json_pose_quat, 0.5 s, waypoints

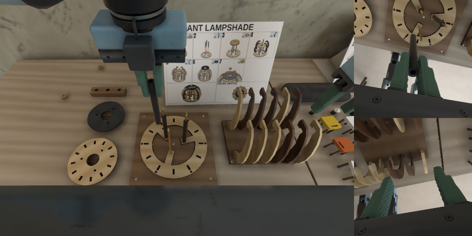R 391 -357 248, 0 0 -100, 0 -100 0, 60. L 378 45 322, -1 1 -100, 1 -100 -1, 13. Base. Head 0 57. Camera 177 -1 533, 54 0 -84, 0 -100 0
{"right": {"position": [0.391, -0.357, 0.248], "rotation": [0.002, -1.000, 0.001, 0.000], "gripper": 0.060}, "left": {"position": [0.378, 0.045, 0.322], "rotation": [0.004, -1.000, -0.004, 0.004], "gripper": 0.013}, "base": [0.000, 0.000, 0.000], "head": [-0.001, 0.995]}

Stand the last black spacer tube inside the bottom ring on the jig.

{"right": {"position": [0.391, -0.357, 0.249]}, "left": {"position": [0.369, 0.034, 0.317], "rotation": [0.002, -1.000, -0.004, 0.005], "gripper": 0.000}}
